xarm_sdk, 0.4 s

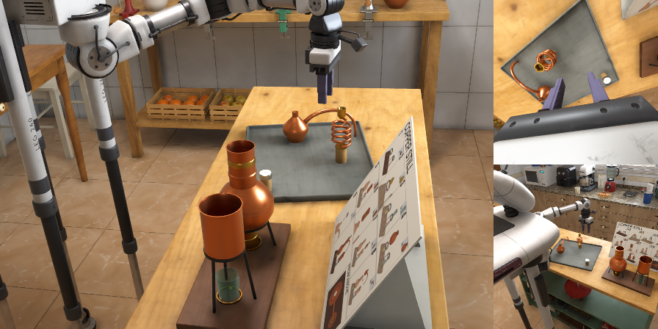R 799 111 1050, 0 -1 -100, -1 -100 1, 44. Base. Camera 1115 -1192 1592, -33 81 -48, 94 34 -6
arm.set_servo_cartesian([799.2, 111.4, 1050.2, 179.6, 0.3, -0.7])
arm.set_gripper_position(338)
base.move(0.0, 0.0, 0.0)

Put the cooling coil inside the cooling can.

arm.set_servo_cartesian([817.5, 187.4, 1015.3, 179.8, 0.1, -0.6])
base.move(-0.1, -0.1, 0.0)
